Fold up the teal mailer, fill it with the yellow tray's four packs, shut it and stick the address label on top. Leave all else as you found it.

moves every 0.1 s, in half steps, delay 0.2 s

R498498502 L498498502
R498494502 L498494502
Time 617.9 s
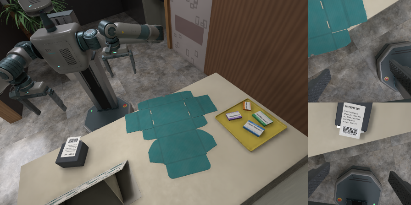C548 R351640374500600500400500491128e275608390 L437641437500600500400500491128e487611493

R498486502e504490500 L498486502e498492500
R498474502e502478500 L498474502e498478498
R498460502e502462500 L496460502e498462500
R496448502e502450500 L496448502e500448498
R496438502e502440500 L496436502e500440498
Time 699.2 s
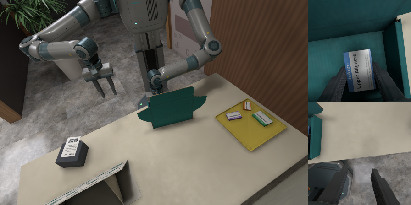C548 R423640395500600500402500479050e345579427 L487696398503599487402500479056e561621445

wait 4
L502498502
hold
hold
L502498502500500500516
hold
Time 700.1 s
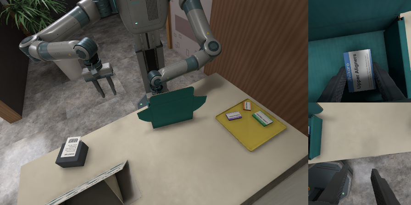C548 R423640395500600500402500479050e345579427 L487697398503599486402500479056e561622446

hold
hold
L502486502
L502450502
L502410502e510458477
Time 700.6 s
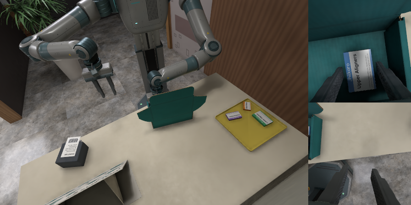C548 R423640395500600500402500479050e345579427 L487697398503599486402500479072e561622446

L500382502e514444469
L510378503e518440471
L535392510500498500500
L567416517500496500500
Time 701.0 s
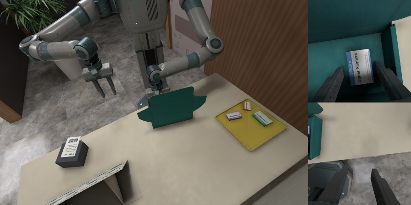C548 R423640395500600500402500479050e345579427 L487686398503599486402500479072e563617443

L600450525502492500500
L624476529502490500500
L635492533502490500500e610488554
L637498534500490500500e613486562
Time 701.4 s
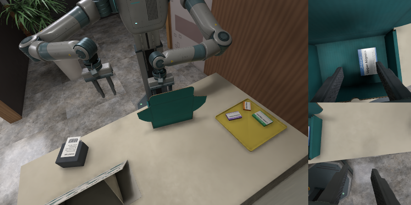C548 R423640395500600500402500479050e345579427 L498670401503599486403500477072e577609445

L635498535500490500500
L635500535500490500500
L637500532502490498500
L637500532502490498500
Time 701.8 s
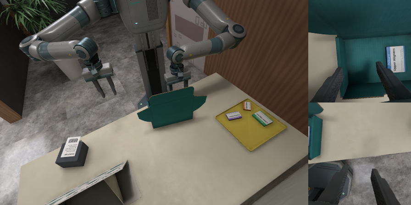C548 R423640395500600500402500479050e345579427 L518670405503599486404499472072e592608453

L637498532500490500500e590472584
L636498528500490500500e586468586
L638500518500492500500e578464583
L637502504500494500500
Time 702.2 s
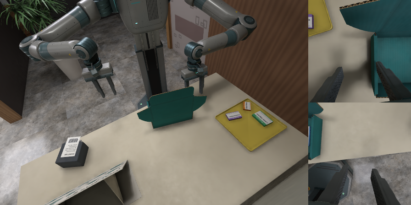C548 R423640395500600500402500479050e345579427 L541670410505599487406500466072e608605467

L633504483500496500500
L630506465500496500500
L625506447
L622508437
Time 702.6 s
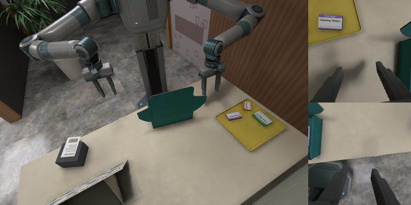C548 R423640395500600500402500479050e345579427 L566671410505599487407499462072e622598482

L620508433
L619508431
L617508432498502498500
L617508432e488490471
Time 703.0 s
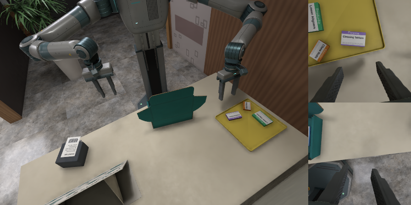C548 R423640395500600500402500479050e345579427 L584672401504599488408499462072e623596483

L617508432e481492459
L615510432e475494454
L612522436e466504444
L604538447
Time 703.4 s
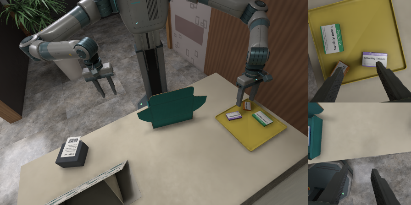C548 R423640395500600500402500479050e345579427 L606674388504599487407499462072e621594478

L588564464498498498500
L565574481
L536560493
hold
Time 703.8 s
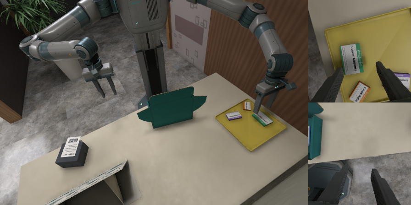C548 R423640395500600500402500479050e345579427 L622680380504599487407499462072e617596472

hold
hold
L498498502500498498500
hold
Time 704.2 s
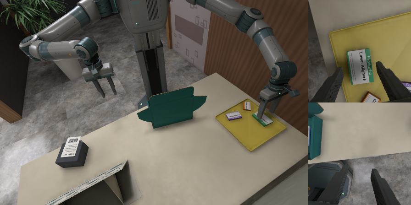C548 R423640395500600500402500479050e345579427 L627687379505599487408499462072e613599470

hold
L498520502500500500505
L498542502
L498556502
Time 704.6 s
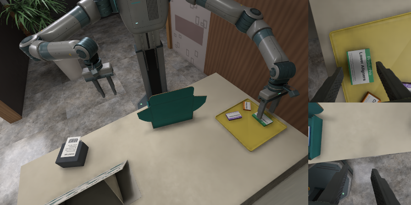C548 R423640395500600500402500479050e345579427 L627687378505599487408500461072e613599470

L498550500500500500497
L500532502
hold
hold
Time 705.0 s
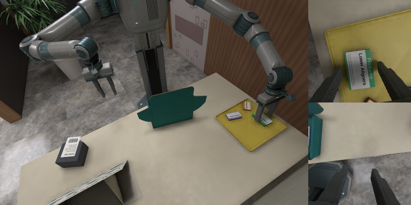C548 R423640395500600500402500479050e345579427 L627695378505599487408500461073e610603468

hold
hold
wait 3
L496496502
hold
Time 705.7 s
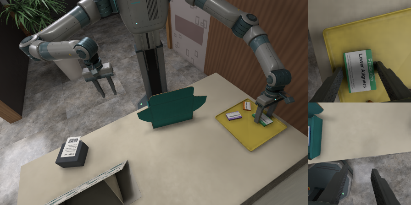C548 R423640395500600500402500479050e345579427 L627697378505599487408500461074e609604467

hold
hold
L498498502500500500474
hold
hold
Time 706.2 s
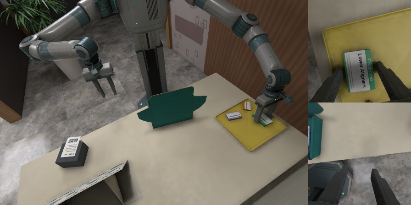C548 R423640395500600500402500479050e345579427 L626697378505599487408500461074e609604467

hold
L500494504
L500478504
L500458504
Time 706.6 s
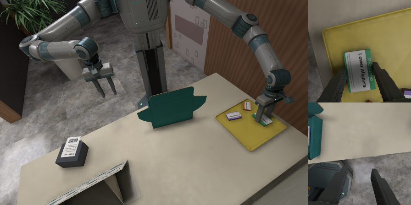C548 R423640395500600500402500479050e345579427 L626697378505599487408500461056e609604467

L498440506
L497432508e525466512
L497448510
hold
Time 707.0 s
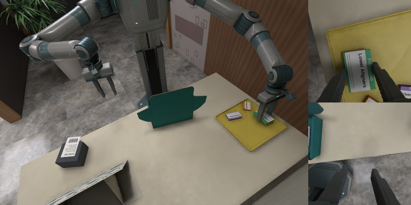C548 R423640395500600500402500479050e345579427 L626689379506599487408500461056e613601470

hold
hold
hold
hold
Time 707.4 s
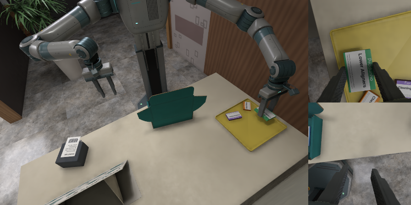C548 R423640395500600500402500479050e345579427 L626686379505599487408500461056e615598471

L467468518500502500500
L436440535500504500500
L407422549498506500500
L396426557500506500500
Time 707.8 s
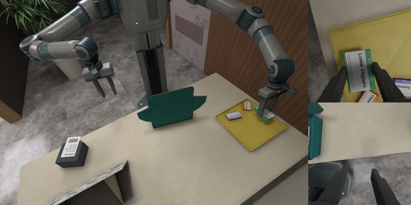C548 R424640395500600500402500479050e345579427 L624684380505599487408500461056e615598472

L386444564
L382460566
L379478569e512498521
L377486569502498502500e505502512
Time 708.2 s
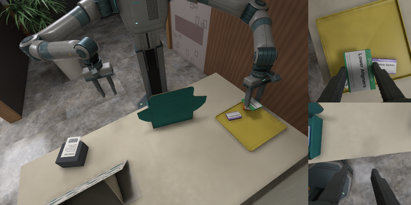C548 R423640396500600500402500479050e345579427 L607673389506599486407500464056e622594480

L377492571
L377494571502496502500
L375496569
L372496565
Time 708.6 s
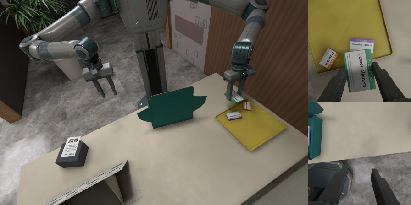C548 R423640395500600500402500479050e345579427 L584670402506599487407500463056e624595484

L369496553
L366496539500504502500e458528449
L363496518500508500500e445528430
L362498500500510500500e432528419
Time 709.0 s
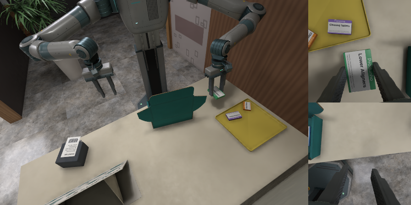C548 R423640395500600500402500479050e345579427 L563670411505599487407500463056e620599480

L363496484500512500500e419528409
L362498476500514502500e411526410
L364498472500516502500
L364500472500516502500
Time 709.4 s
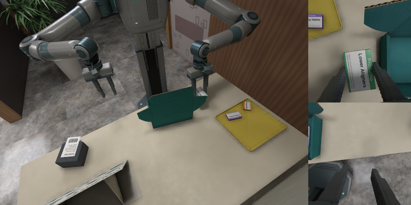C548 R423640395500600500402500479050e345579427 L540670410505599487405500469056e608604466

L368510473500514500500
L380526474498512500500
L413558482498510500500
L451590491e451544493
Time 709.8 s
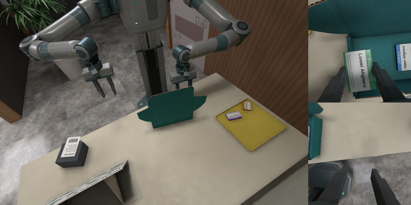C548 R423640395500600500402500479050e345579427 L518672405503599487403500477056e591608453

L484614499
L498616502
L502596504
L502566502
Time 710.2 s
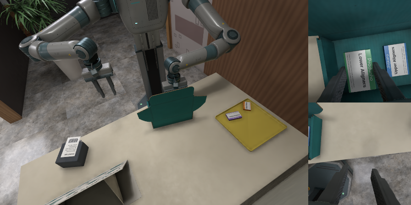C548 R423640395500600500402500479050e345579427 L511688403503599487402500480056e584616453

L502536502
hold
hold
hold
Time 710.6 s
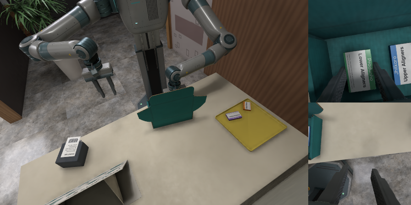C548 R423640395500600500402500479050e345579427 L511697403503599486402500480056e582620455

hold
hold
hold
L504498502
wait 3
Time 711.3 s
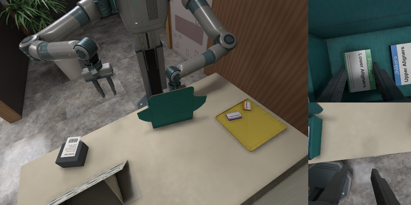C548 R423640395500600500402500479050e345579427 L511697403503599486402500480056e582621455

L500498502500500500514
hold
hold
hold
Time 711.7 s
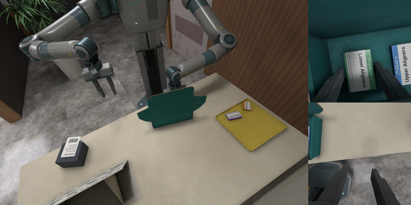C548 R423640395500600500402500479050e345579427 L511697403503599486402500480070e583621455

L502490502
L502456502506500502500
L502416502512500503500e506456474
L502384502516500503500e507438463
L506376504518500503500
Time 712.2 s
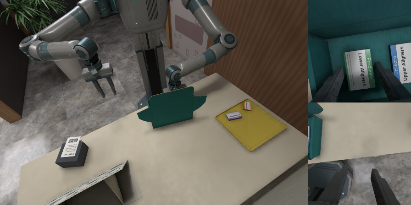C548 R423640395500600500402500479050e345579427 L511694403502599488402500480070e583620455

L533390510516508503500
L567414517514516503500
L604448527508524501500
L625474533504528502500
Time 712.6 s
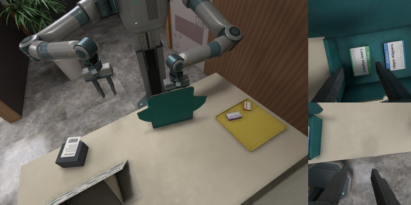C548 R423640395500600501402500479050e345579427 L514675404501600497402500482070e585610450

L635492537502532500500
L637498536502532500500e598466575
L639500532502534500500
L636500528500536500500
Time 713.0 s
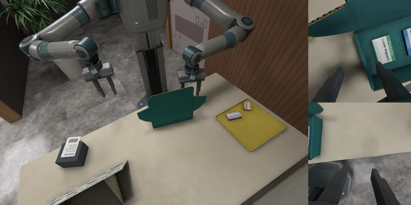C548 R423640395500600500402500479050e345579427 L537670409500600500400500500070e605602461

L628500517500540500500
L613502504500544498500
L589504486500546498500
L568506473500548498500
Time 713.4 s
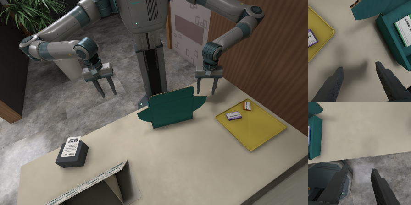C548 R423640395500600500402500479050e345579427 L556670412499600500402499519070e615598472

L553506462500548500500
L543506457500548500500
L541506457500548500500
L539506455498548500500
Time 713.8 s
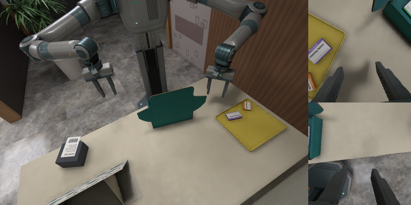C548 R423640395500600500402500479050e345579427 L568672408500600500411500545070e619595475

L541506455498548498500
L541506455498548498500
L541506457498548498500e486488473
L539508457498548500500
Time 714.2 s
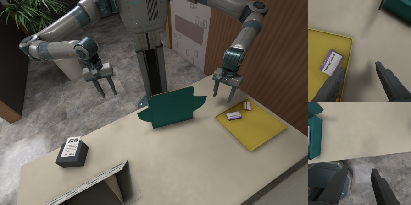C548 R423640395500600500402500479050e345579427 L575673400500600500427500568070e618593473

L539506455498548500500
L541508455500548500500
L541516459500548500500
L542530465498548498500
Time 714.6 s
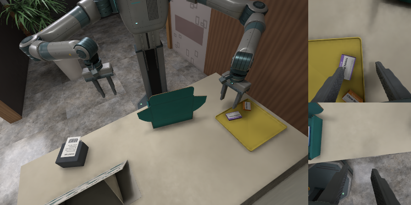C548 R423640395500600500402500479050e345579427 L581675392500600500449500586070e616592470

L542556477498546498500
L541576489498542498500
L528564498498528500500
L516536501
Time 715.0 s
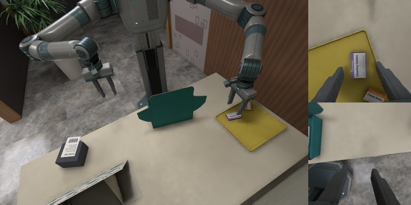C548 R423640395500600500402500479050e345579427 L588681386500600500474500597070e613593466

hold
hold
L500498502500500498500
hold
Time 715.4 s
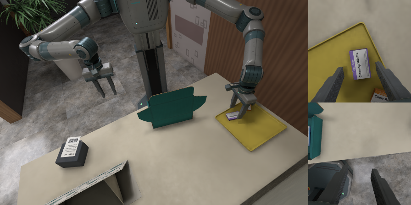C548 R423640395500600500402500479050e345579427 L591688386499600500483500599070e612597466

hold
L498522502500500500490
L496544504
L496556506
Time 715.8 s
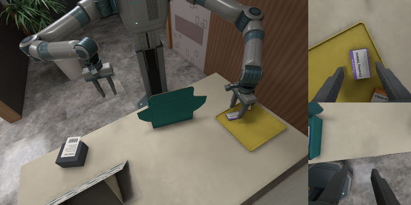C548 R423640395500600500402500479050e345579427 L591688386500600500483500599064e611597466

L498550504
L500532502
hold
L500502502
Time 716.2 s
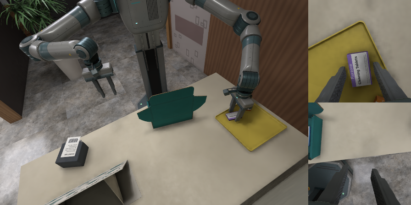C548 R423640395500600500402500479050e345579427 L591696386500600500483500599060e609601465

hold
hold
hold
L500498502500500500474
hold
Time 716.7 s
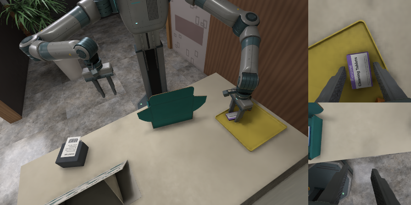C548 R423640395500600500402500479050e345579427 L591698386500600500483500599060e608602465

hold
hold
L500494502
L500478502
L498460504e510476499
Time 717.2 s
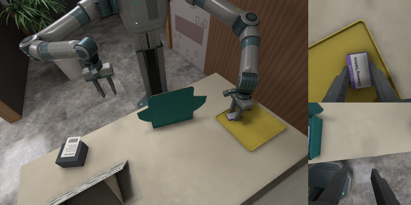C548 R423640395500600500402500479050e345579427 L591698386500600500483500599044e608602465

L498440506
L499434510
L499448510
hold
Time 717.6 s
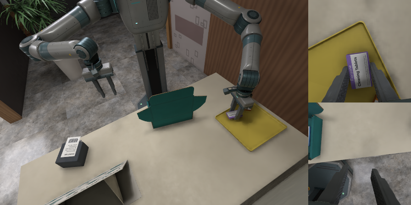C548 R423640395500600500402500479050e345579427 L591693386500600500483500599044e610599466

hold
hold
hold
hold
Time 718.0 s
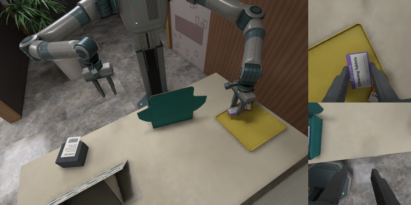C548 R423640395500600500402500479050e345579427 L591686387500600500483500599044e613596467

hold
L498498502
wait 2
L477474522500484500500
L457448541500468500500
L442430554500456500500
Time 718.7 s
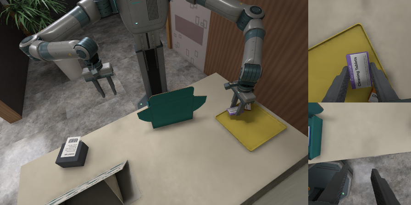C548 R423640395500600500402500479050e345579427 L590686387500600500483500599044e612596467

L440430558500452500500
L444442554500452502500
L449456548500450502500
L457472543502450502500
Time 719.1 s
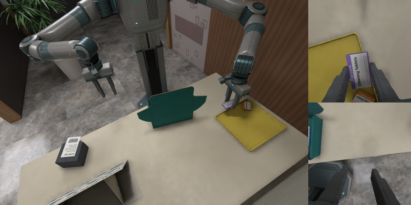C548 R423640395500600500402500479050e345579427 L583678394501600499463501593044e617593471

L463482539502450502500e502498502
L464488537502452500500
L464492535500452500500
L464494535500452500500
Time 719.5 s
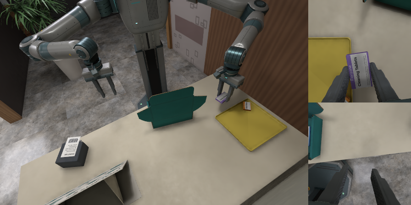C548 R423640395500600500402500479050e345579427 L575672402500600499438500579044e619592474

L466496534500452500500
L468496534500452502500
L466496532500452502500
L460496531500452502500
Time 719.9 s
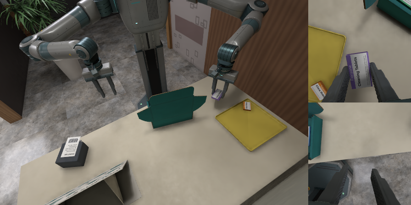C548 R423640395500600500402500479050e345579427 L569671408501600499417501556044e620593476

L448496526502452500500
L423496515502454500500
L396496501502456500500
L375496489500464500500e431528425
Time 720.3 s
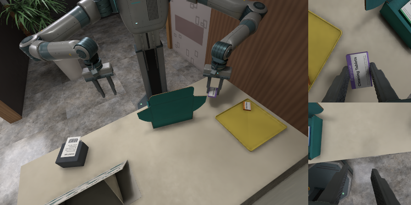C548 R423640395500600500402500479050e345579427 L562671412500600500405500530044e618596475

L364498479500470500500e418528416
L362498474500476500500e408526412
L362498470500478500500e400528415
L362496470498478500500e394526419
